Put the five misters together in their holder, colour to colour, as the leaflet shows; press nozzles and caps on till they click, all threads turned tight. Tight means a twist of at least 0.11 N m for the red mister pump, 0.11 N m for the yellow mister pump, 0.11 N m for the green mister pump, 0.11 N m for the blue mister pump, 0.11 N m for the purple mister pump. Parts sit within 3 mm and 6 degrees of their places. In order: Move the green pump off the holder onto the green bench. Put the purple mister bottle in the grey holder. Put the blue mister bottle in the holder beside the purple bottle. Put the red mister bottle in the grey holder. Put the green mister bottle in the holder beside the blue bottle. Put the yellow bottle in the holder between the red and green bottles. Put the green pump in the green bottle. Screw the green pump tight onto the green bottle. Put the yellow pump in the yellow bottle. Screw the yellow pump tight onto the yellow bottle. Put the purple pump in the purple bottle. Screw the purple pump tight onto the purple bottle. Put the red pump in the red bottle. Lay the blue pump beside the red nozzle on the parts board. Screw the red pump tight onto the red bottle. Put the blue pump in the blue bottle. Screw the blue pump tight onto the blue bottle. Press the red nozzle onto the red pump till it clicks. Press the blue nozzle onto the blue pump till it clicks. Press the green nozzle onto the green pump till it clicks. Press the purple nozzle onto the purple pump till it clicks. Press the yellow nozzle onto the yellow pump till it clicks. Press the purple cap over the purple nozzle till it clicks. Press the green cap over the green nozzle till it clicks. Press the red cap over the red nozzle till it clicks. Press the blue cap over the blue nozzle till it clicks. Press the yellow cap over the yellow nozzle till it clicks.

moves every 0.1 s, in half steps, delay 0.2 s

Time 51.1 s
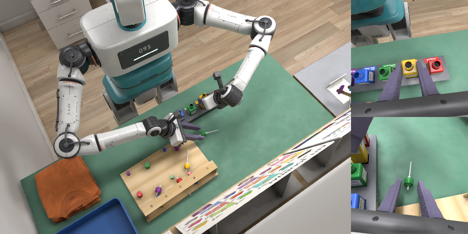C563 R522791379571567520527500404038e404733341 L523777414469582548585501553033e577709448

R508508502 L500522500
L500516500
hold
hold
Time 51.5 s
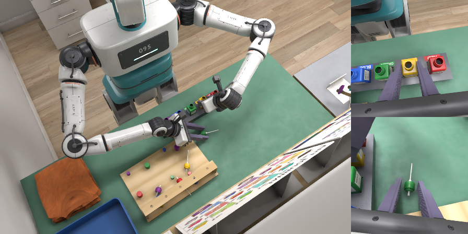C563 R525793380571567520527500404038e407735341 L523782414469582548585501553033e577712447

hold
R500500500500500500462 L500502500500498500512
hold
hold
hold
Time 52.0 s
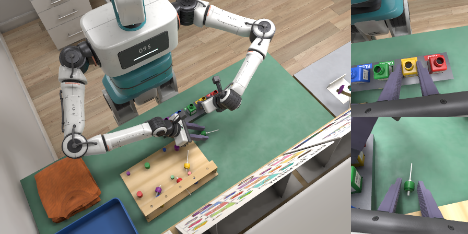C563 R525793380571567520527500404038e407735341 L523782414469582548584500554033e577712447

hold
hold
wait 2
R500492500 L500492500
R500482500501502502500 L500480500
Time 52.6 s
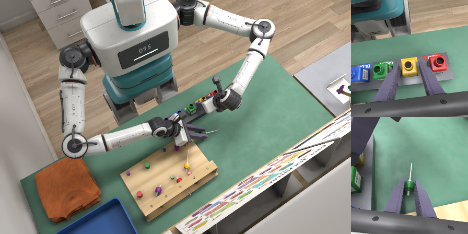C563 R525793380571567520527500404023e406735341 L523783414469582548584500554045e577712448

R497464503516510512500e511468490 L500464500
R493448513535520525500 L505450497499498498500
R486442525554534543500 L520438484495484485500
R479440538567546557500 L538432470493466470500
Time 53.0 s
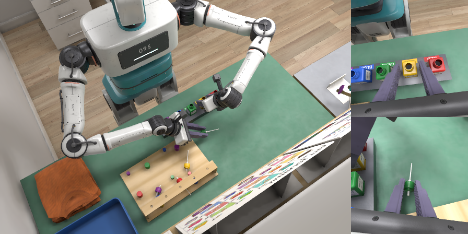C563 R524787380568570522521510403023e408729340 L523777414469583547584500554045e578708449

R475440544567552565500e549456499 L563436451487446460500e502438525
R473442543564554570500e555456503 L584440438482432455500
R474442539558556575500e558458507 L590438433478426456500
R475440537552558578500e555454509 L585438434475424459500
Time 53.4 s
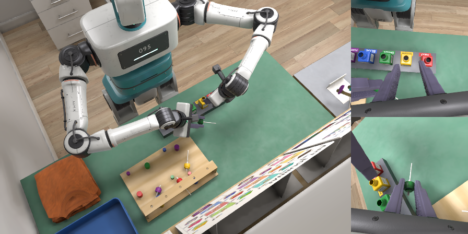C563 R519774388546580539472554421023e418720339 L534762405479592531561487578045e579696454

R475436537545558580500 L578448440475432467500
R475436537540554583500 L565464450477444476500
R478448540533548580500 L540488470483464486500
R482466541523540569500 L515510489491484494500
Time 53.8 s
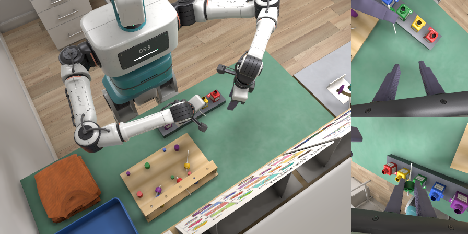C563 R513760397517581556415541467023e431710342 L552750392495600506508494600045e578689459

R488486532514526544500 L502512499
R493504519507514522500
R498508508502506509500 L498502500
hold
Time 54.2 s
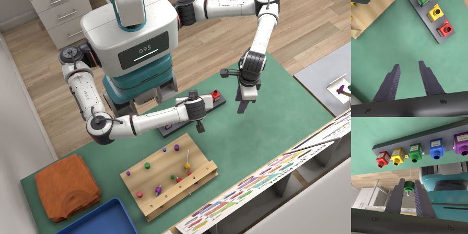C563 R510754404498575566400502495023e438708345 L556750389500600500496500600045e579690460

hold
L500500500
hold
R498510500
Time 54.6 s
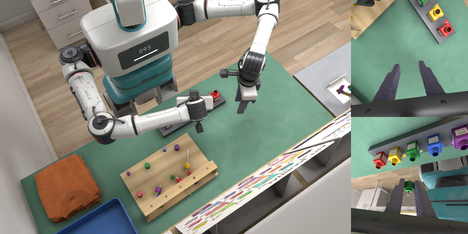C563 R510755405498574567400500497023e438708345 L556751389500600500496500600045e579690460

R498520500
R498528500502500500500
R498536500
R500548498
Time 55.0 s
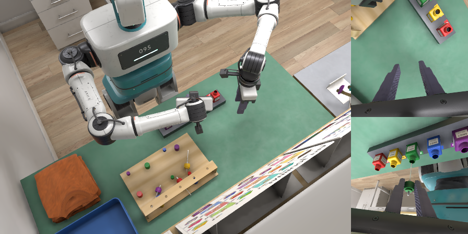C563 R510759405498574567400500497023e438710345 L556751389500600500496500600045e579690460

R500558498
R500552500
R500538500
R502518500
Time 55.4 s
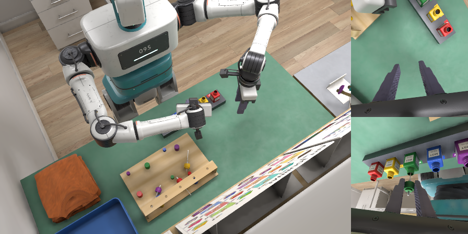C563 R510770405497574567400500497023e437716346 L556751389500600500496500600045e579690460

R500506500
hold
hold
R500504500
R500508502
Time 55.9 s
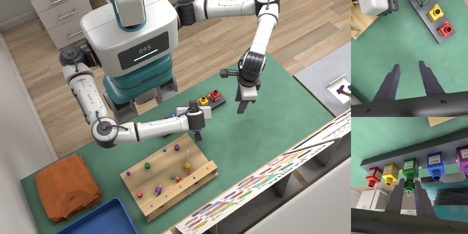C563 R510772405498574567400500497023e438717346 L556751389500600500496500600045e579690460

R500510502
R500510500
R500510500
R500510500
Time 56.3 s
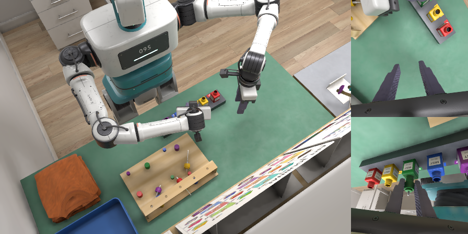C563 R510774405498574567400500497023e438718346 L556751389500600500496500600045e579690460

hold
hold
hold
hold
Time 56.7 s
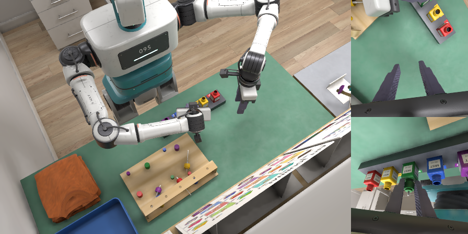C563 R510776405498574567400500497023e438719346 L556751389500600500496500600045e579690460

R500500500500500500519
hold
hold
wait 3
R500498500
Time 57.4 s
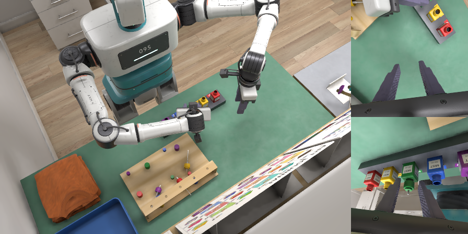C563 R510776405498574567400500497042e438719346 L556751389500600500496500600045e579690460

R501490496499496498500
R500480492498488489500
R502480492495466470500
R501486494489440450500
R503488497486424439500
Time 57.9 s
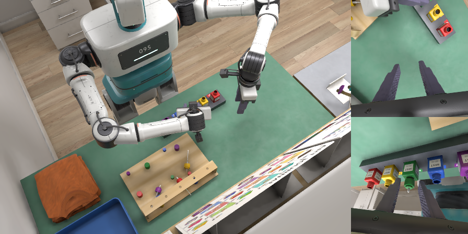C563 R510773404498575566401507489042e438718346 L556751389500600500496500600045e579690460

R500490498486416435500
R500492498486412437500
R500492500486410439500
R500492502487406443500
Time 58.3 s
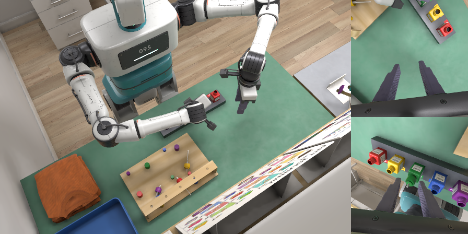C563 R510770403498583556437543435042e439717346 L556751389500600500496500600045e579690460

R500494502486404447500
R501496502485404449500
R500498502485402451500
R498498501486402456500
